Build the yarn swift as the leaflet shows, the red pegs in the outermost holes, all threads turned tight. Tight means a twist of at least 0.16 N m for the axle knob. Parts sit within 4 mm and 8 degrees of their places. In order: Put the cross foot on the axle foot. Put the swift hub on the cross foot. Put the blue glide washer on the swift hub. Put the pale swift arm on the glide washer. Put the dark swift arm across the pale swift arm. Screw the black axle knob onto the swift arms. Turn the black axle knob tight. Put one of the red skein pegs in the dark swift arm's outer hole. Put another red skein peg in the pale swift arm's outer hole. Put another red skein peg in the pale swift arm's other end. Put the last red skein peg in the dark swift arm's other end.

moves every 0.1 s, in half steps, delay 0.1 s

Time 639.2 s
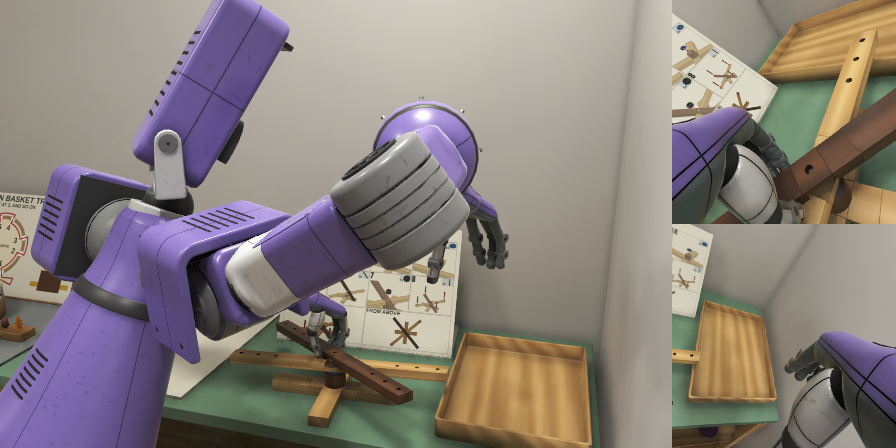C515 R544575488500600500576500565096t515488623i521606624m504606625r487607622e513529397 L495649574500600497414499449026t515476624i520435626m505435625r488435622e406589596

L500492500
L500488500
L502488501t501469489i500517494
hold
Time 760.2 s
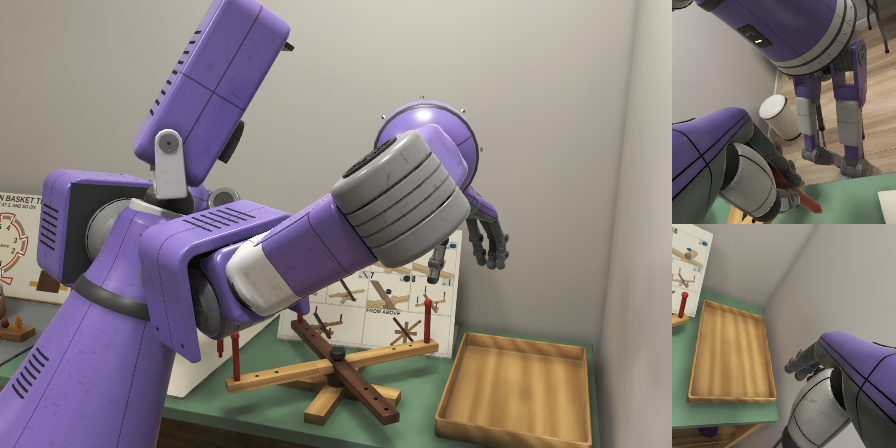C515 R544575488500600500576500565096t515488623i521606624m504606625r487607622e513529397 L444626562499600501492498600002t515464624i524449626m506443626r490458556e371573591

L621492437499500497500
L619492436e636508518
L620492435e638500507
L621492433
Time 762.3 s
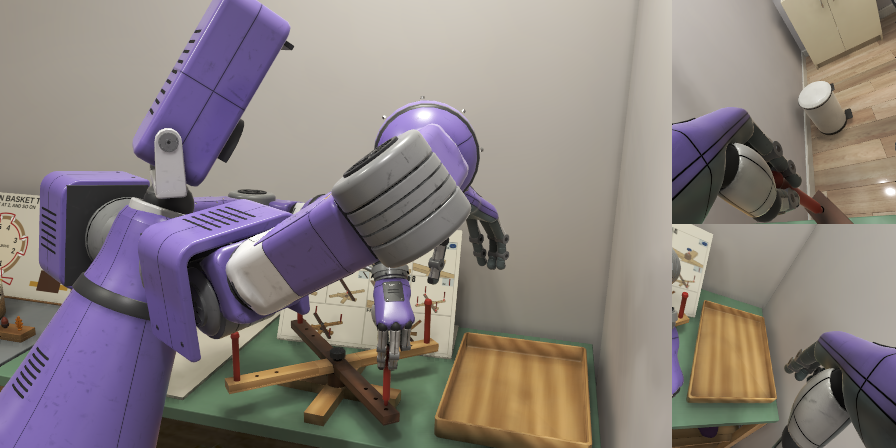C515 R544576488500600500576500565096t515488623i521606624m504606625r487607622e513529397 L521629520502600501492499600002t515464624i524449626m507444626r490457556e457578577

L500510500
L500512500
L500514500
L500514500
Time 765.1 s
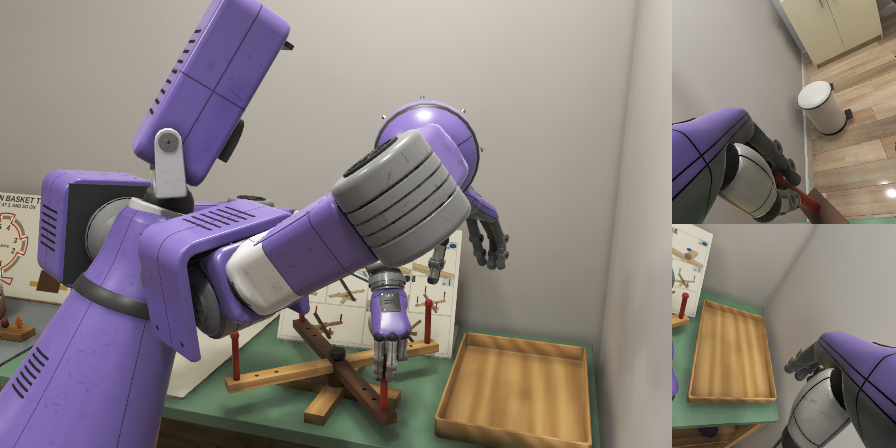C515 R544576488500600500576500565096t515488623i521606624m504606625r487607622e513529397 L519633519502600500492500600006t515466624i524447626m507442626r490457556e456582578

L500490500t500502500i500497500m500498500
L500482500t500508500i500489500m500492500r500502504e501484503
L500470500t500513500i500484500m500488500r500501505e499476504
L496448499t500517500i500480500m500484500r500501505
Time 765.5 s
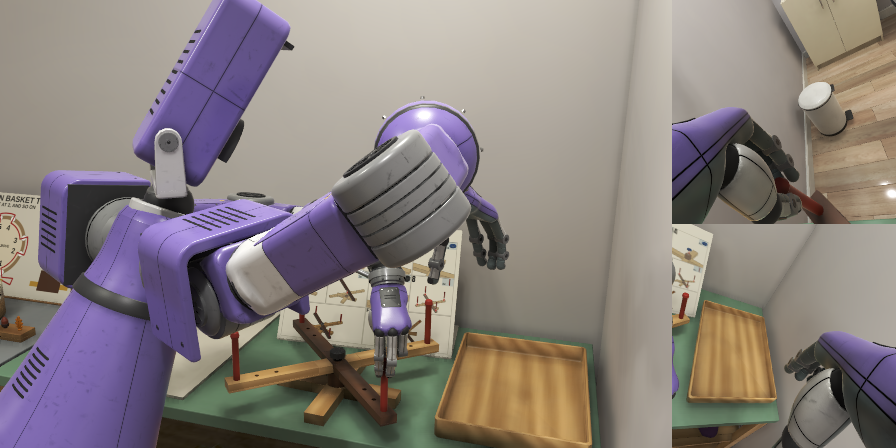C515 R544576488500600500576500565096t515488623i521606624m504606625r487607622e513529397 L519630519502600500492500600018t515471624i524440626m507436626r490458558e456580578

L489428495t500514500i500484500m499487500r500501505
L473420486t500507500r500501504
L456424479r500501504e483456518
L450434478e480458518
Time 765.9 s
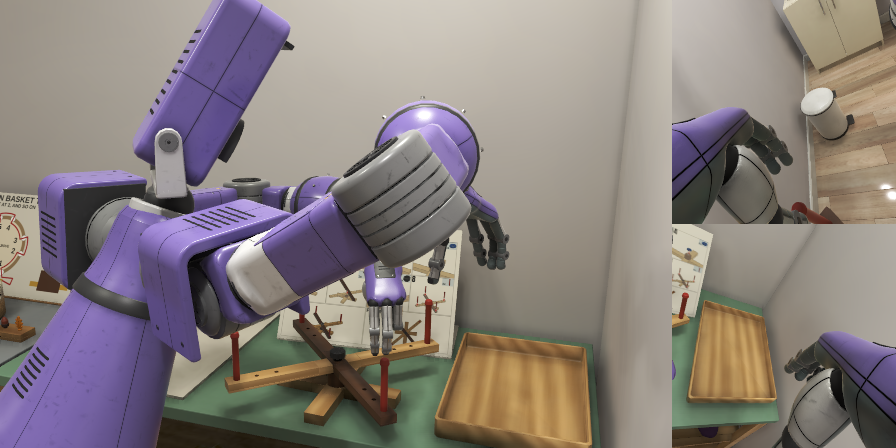C515 R544576488500600500576500565096t515488623i521606624m504606625r487607622e513529397 L515616517502600501492500600049t515486624i524421626m506421626r490459564e455573580

L454446478
L465468483
L475486487
hold
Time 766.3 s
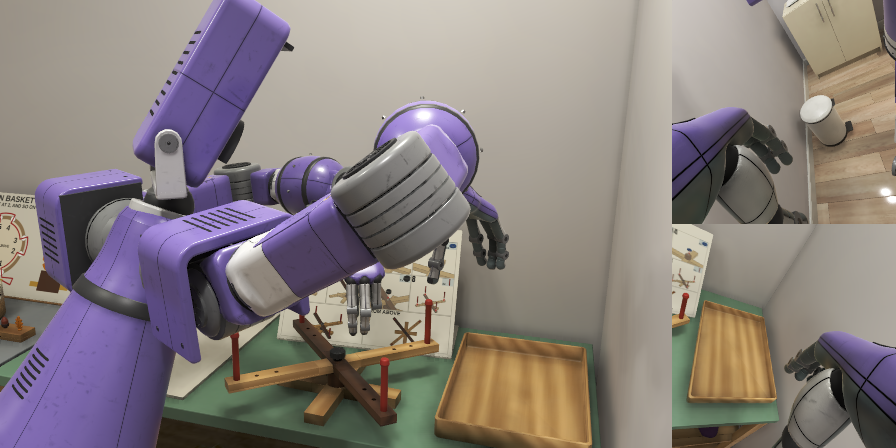C515 R544575488500600500576500565096t515488623i521606624m504606625r487607622e513529397 L507606513502600501492500600050t515486624i524421626m506421626r490459566e451566583

L497500498
hold
hold
hold
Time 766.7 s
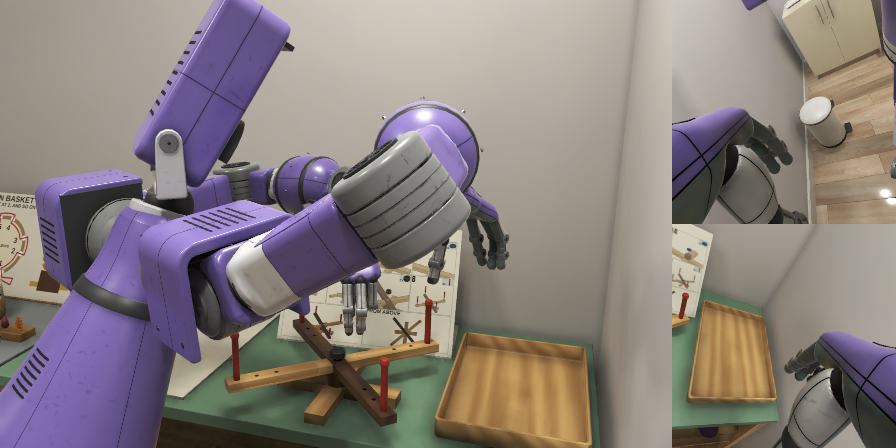C515 R544576488500600500576500565096t515488623i521606624m504606625r487607622e513529397 L506606513502600500492500600050t515486624i524421626m506421626r490459566e450566583

hold
hold
hold
hold
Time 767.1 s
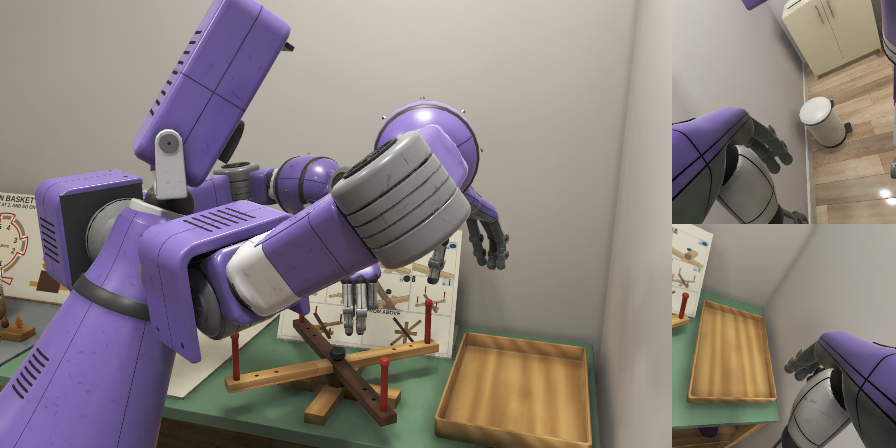C515 R544576488500600500576500565096t515488623i521606624m504606625r487607622e513529397 L506606513502600500492500600050t515486624i524421626m506421626r490459566e450566583

done
